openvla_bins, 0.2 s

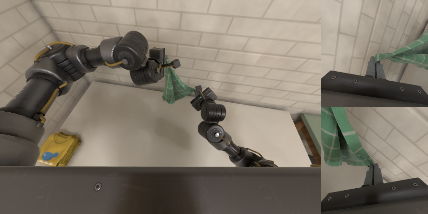R 202 -84 660, -4 -50 86, 70 -63 -33, 2. L 19 -222 545, 32 -55 77, -1 81 59, 2. Base. Head 0 57. Camera 1572, 0 -54 -84

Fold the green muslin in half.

139 119 119 132 137 107 0 122 133 129 127 128 127 1 128 128 128 128 128
